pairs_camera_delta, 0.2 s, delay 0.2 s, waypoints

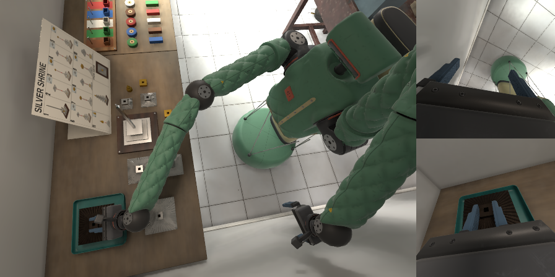R -433 326 710, -91 26 33, -17 -95 28, 29. L 328 314 721, -8 30 95, -38 -89 25, 110. Base. Camera 880, 9 -30 -95

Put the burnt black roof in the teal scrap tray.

R: position x=+0 y=+2 z=+7 rotation rx=-0.2 ry=+0.1 rz=-0.1 grip=-29 | L: position x=+0 y=-1 z=+0 rotation rx=-0.1 ry=+0.0 rz=+0.0 | base forward=+0 left=+0 turn_left=+0.0
